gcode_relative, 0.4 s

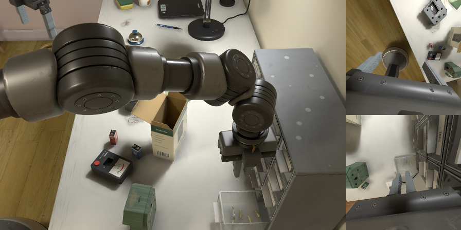R 550 -685 198, 2 -3 -100, 69 -72 3, 12. L 526 -45 346, 0 0 -100, 0 -100 0, 110. Camera 123 -819 826, 54 42 -73, 61 -79 0

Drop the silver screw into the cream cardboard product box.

T1 G91 G1 X-0.1 Y-1.1 Z-34.6
T2 G91 G1 X-0.2 Y0.1 Z-34.0
